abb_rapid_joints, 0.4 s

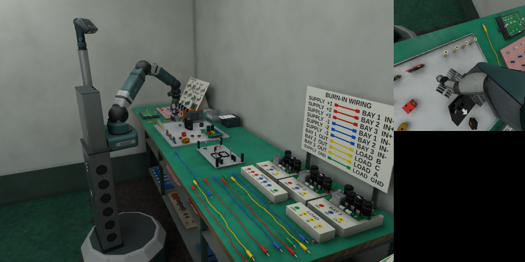R joints -28 39 83 57 -74, 551 231 915, 14 -58 -80, -16 78 -60, 0, tips 68 39 113, 20 43 118, 6 36 74. Torso joints 581. Base. Camera -325 -1685 1527, 45 83 -33, 88 -48 -3
MoveAbsJ [-28.1,38.8,83.1,57.4,-74.0], vmax, fine, tool0;
g_MoveTo 0.0;
Set_thumb [67.7,39.2,112.6];
Set_index [19.9,43.0,117.6];
Set_middle [6.0,35.5,74.4];
Set_torso [581.2];
Set_base [0.0,0.0,0.0];

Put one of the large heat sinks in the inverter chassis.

MoveAbsJ [-17.0,32.5,93.7,53.0,-80.2], vmax, fine, tool0;
Set_thumb [54.3,51.5,114.5];
Set_index [19.8,36.7,114.0];
Set_middle [6.0,35.4,74.3];
